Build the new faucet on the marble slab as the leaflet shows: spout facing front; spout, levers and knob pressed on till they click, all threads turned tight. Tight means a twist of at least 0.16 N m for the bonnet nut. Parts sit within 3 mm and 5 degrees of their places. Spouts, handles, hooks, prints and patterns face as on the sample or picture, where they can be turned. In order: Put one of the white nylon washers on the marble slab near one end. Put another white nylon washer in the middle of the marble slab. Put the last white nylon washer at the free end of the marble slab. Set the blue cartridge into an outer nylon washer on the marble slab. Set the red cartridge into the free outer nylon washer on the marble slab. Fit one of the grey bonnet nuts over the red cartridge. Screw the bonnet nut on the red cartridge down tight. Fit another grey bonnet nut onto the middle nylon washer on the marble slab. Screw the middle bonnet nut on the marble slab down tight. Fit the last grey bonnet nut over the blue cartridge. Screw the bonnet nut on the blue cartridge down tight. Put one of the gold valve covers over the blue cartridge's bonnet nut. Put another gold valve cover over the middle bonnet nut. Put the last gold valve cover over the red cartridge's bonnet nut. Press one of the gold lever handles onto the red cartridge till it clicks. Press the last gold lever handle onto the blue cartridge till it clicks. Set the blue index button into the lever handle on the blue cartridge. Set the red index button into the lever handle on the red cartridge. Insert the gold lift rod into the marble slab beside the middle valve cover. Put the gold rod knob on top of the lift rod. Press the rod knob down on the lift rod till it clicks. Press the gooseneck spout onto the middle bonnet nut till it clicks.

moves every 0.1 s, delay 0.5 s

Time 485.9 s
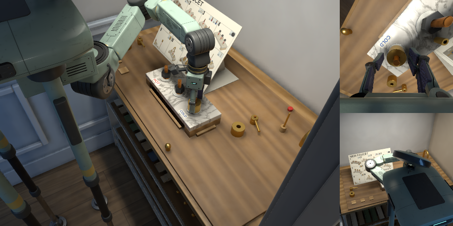C547 R516681433500600500527500596062e470629510

R548508482
R550511481
R550513480
R549516480
R539522484500499499500
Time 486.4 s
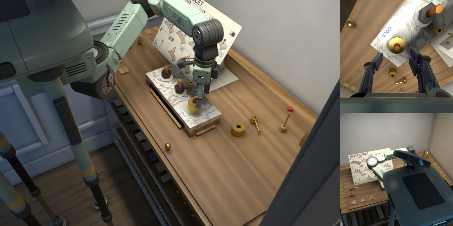C547 R523673430500600500527500596066e475625505

R527526489
R515523494
R506516497
R501508500
R500503500
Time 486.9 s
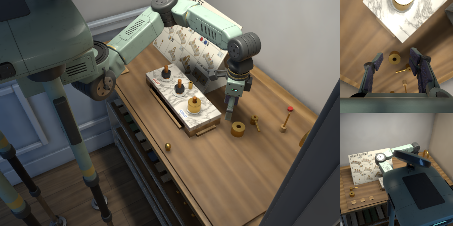C547 R547679420499600500527500596066e494627492

hold
R500500500
hold
hold
R500504500
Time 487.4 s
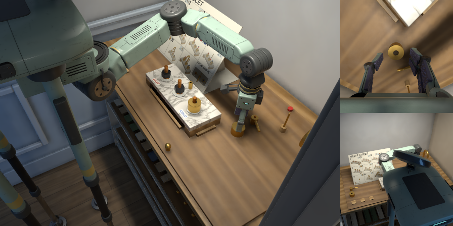C547 R555688417500600500527500596066e499632488

R500509500
R500516500
R500520499
R500518499
R500513500
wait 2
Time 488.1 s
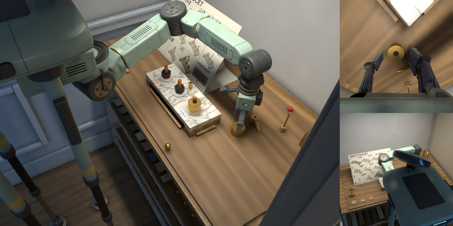C547 R555690417500600500527500596066e499633488

hold
R500500500500500500460
R500500500500500500460
R500500500500500500460
R500500500500500500460
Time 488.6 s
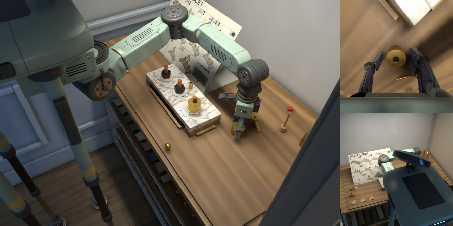C547 R555698417500600500527500596066e500636488

R500500500500500500460
R500500500500500500460
R500500500500500500490
R500500500500500500490
R500500500500500500490
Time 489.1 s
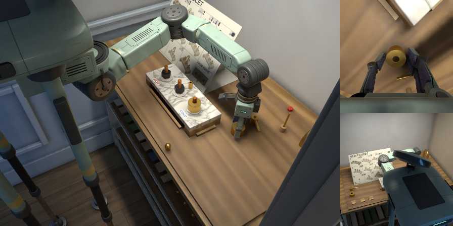C547 R555697417500600500527500596052e500636488

hold
hold
hold
R500495500
R499488500
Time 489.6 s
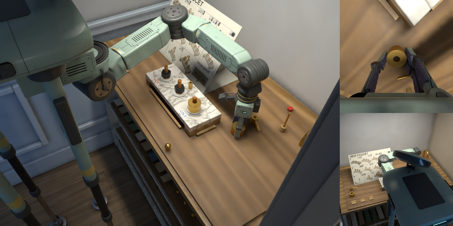C547 R555697417500600500527500596045e500636488

R497475503500498500500
R492465507500497500500
R483460515500496500500
R473461522500495500500
R465466529500495500500e464480524
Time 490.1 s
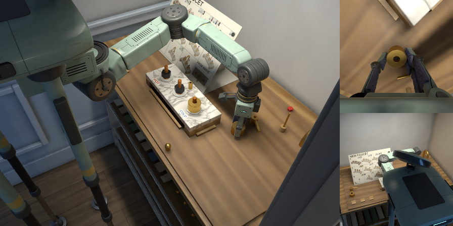C547 R555696417500600500527500596045e500636488

R461472531500495501500e459483526
R459475533500495501500
R458478532500494501500
R456480532500494501500
R454481532500494501500
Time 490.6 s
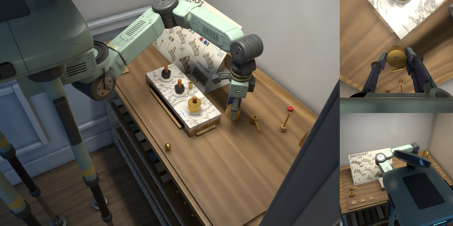C547 R547679424501600500520500598045e492628493

R454483531500495501500
R453485530500495501500
R458492526500495502500
R464499522500495502500e458506510
R476505515500497501500
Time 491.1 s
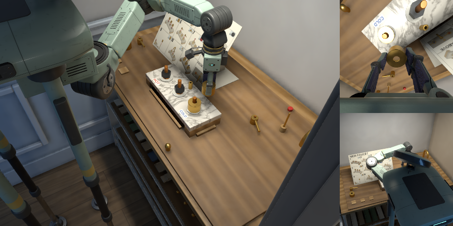C547 R526667440501600500511500599045e470622507

R488508507500498501500
R496507502
R499504501
hold
hold
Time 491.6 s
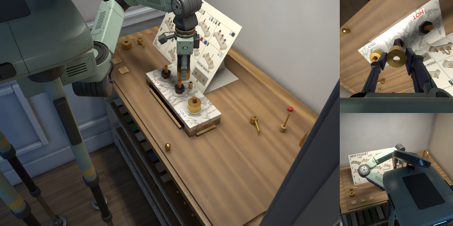C547 R505662454500600500502500600045e445625516

hold
hold
hold
R500505499
R501512499
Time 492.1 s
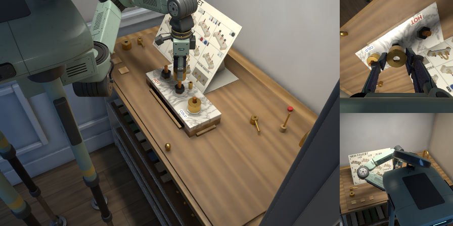C547 R503665455500600500501500600045e441626517

R501521499
R500526500
R499528500
R500526500500500499500
R500522500
R500516500
R500508500
hold
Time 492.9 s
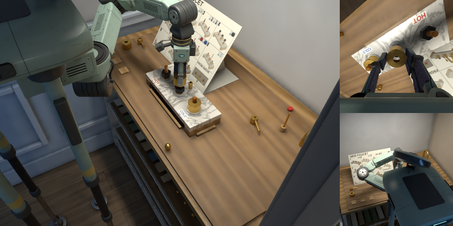C547 R504671455499600500501500600045e442630518

hold
R500500500500500500517
hold
hold
hold
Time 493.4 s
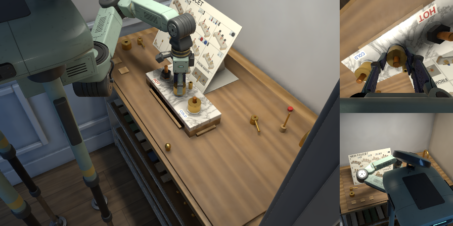C547 R504682455500600500501500600045e441635519

hold
hold
hold
hold
R500495500
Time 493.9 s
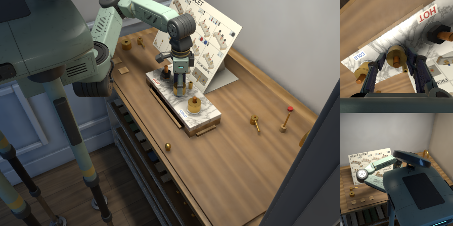C547 R503682455500600500501500600058e441635519

R500488500500500500504e500490497
R500476500500499500500
R499467502500498500500
R494464509500493500500
R488468518500489501500
R479479531500485501500e454487496
R473491540500483500500e438489493
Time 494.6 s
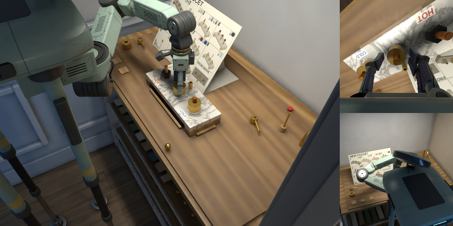C547 R503679455500600500501500600064e441634519

R470501545500482500500e436501493
R470505546500483500500e438503488
R469507547500483501500e440500483
R468507547501483501500e445503482
R469507546501483500500e453509483
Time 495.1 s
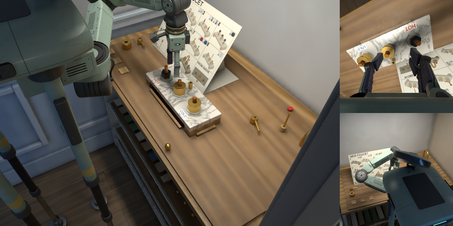C547 R498665464500600500483500599066e431627517

R470508546501483500500e456500477
R470508546500483501500e461496476
R469507547501483501500e467501479
R470508547501484500500e474510485
R471508547501484500500e478510487
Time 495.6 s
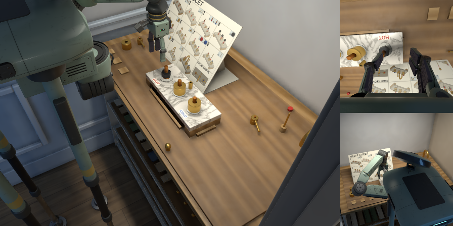C547 R482667488500600500454500589066e399627511

R470509547500483500500e482508488
R470509546501483501500
R471509546501483501500
R470509546501483500500
R471512546501483500500
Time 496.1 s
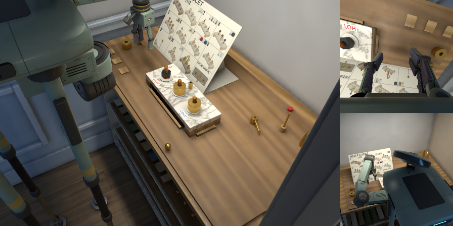C547 R467671512500600500430501572066e380630501

R473516543501483500500
R479523534501485501500
R485527525501487501500
R493524514501492500500
R499516505501496500500
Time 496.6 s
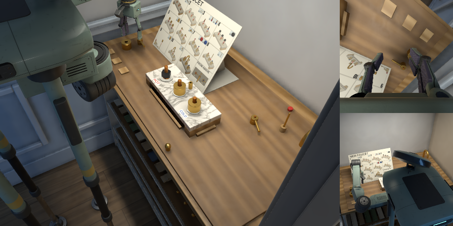C547 R451676536501600499412501547066e373634497

R501508500501498500500
hold
R500500500500500500500
hold
hold
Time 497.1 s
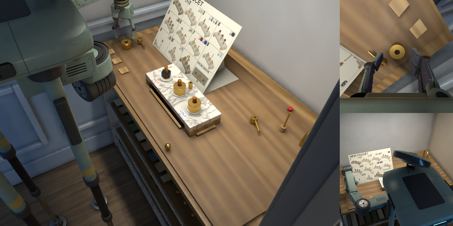C547 R443687549500600500404500528066e371640497

hold
R499504501
R498509501
R498516501
R498520501
R499519500
R500513500
R500506500
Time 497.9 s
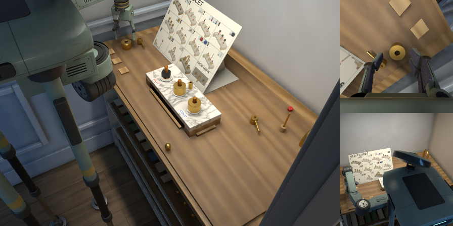C547 R443689549500600500404500527066e371641497

hold
hold
R500500500500500500460
R500500500500500500460
R500500500500500500460
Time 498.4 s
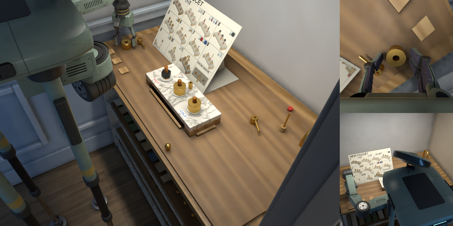C547 R442697550500600500404500527066e370645496

R500500500500500500460
R500500500500500500460
R500500500500500500460
R500500500500500500490
R500500500500500500490
R500500500500500500490
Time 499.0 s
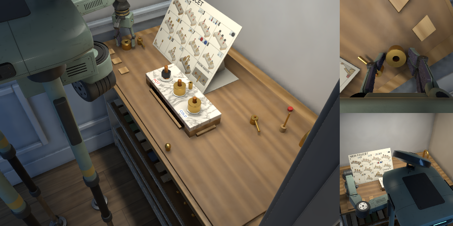C547 R442697550500600500404500527058e370645496

hold
hold
hold
R500495500
R500488499
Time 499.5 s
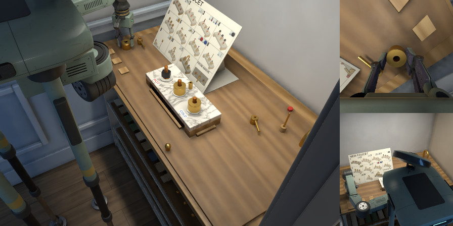C547 R442697550500600500404500527045e370645496

R503476496
R506468491
R514466480
R522468469
R528474460
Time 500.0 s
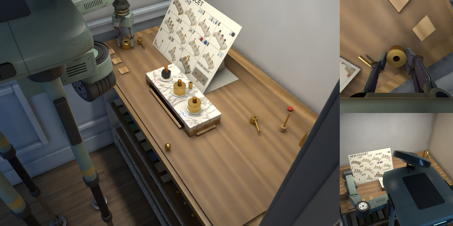C547 R442696550500600500404500526045e370645496

R530480457e507482501
R530485456e509483503
R531485454e512483505
R532485454e516483507
R532486454e518482507
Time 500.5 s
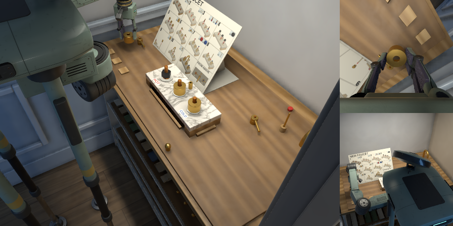C547 R447683542500600501404500526045e371637496

R531486456e520481508
R531486456e523480508
R531485455e527481510
R531485455e532492517
R531486455e537495520
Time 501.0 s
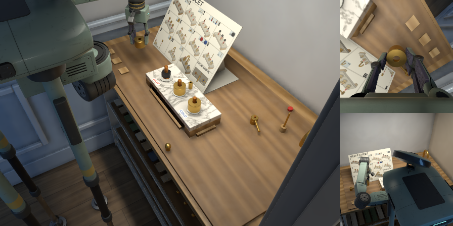C547 R464673517500600501404500526045e376628497

R531488456e543501523
R528493460e541496517
R523499467
R515505479
R508508489
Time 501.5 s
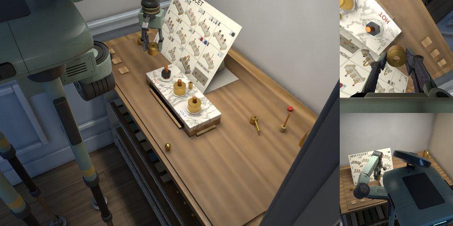C547 R479665494500600501404500527045e389619502

R503506497
R501503499
hold
hold
hold
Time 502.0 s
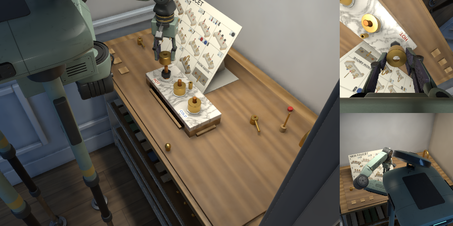C547 R490664477500600500404500527045e407616509

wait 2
R500505501
R500511501
R500519500
R500525500
R500527500
R500525500
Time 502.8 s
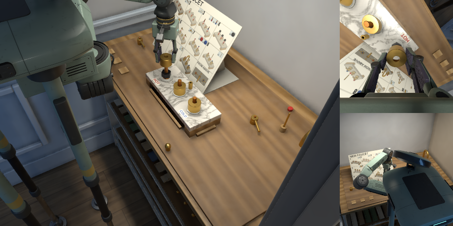C547 R491666477500600500404500527045e407616510

R500520500
R500515500
R500508500
hold
hold
